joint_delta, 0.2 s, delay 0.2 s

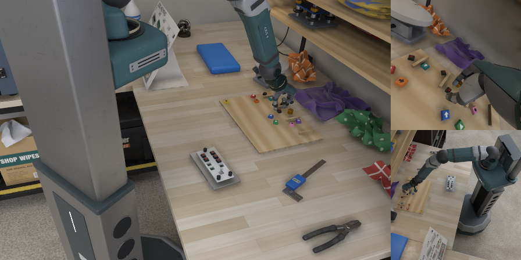R joints 18 90 64 -11 15, 684 -179 40, 7 14 -99, 87 -49 -1, 13, tips 15 27 125, 16 67 126, 6 44 74. Torso joints 860. Base. Camera -430 -616 761, 64 49 -59, 62 -79 2

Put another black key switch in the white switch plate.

R497529464506500501t500499500i500501500m500500500 B500500500
